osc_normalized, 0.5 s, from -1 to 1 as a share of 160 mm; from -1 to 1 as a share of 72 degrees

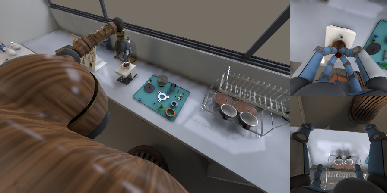R 365 -468 1303, 0 0 -100, 61 79 0, 195, tips 0 -110 179, 109 0 179, 0 109 179, -109 0 179. L 651 667 1102, 0 -1 -100, 87 -49 0, 19, tips 0 19 179, 19 0 178, 0 -19 179, -19 0 179. Base. Camera 94 42 1654, 47 33 -82, 57 -82 0

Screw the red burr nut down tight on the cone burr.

[-0.002, 0.000, 0.001, 0.000, 0.000, 0.000, -1.00, 0.000, 0.000, 0.000, 0.000, 0.000, 0.000, 0.000, 0.000, 0.000, 0.000, 0.000, 0.000, -0.001, -0.007, -0.004, -0.001, -0.002, 0.007, 0.96, 0.000, 0.000, 0.000, 0.000, 0.000, 0.000, 0.007, 0.000, 0.000, 0.000, 0.000, 0.000, 0.000, 0.000, 0.000]
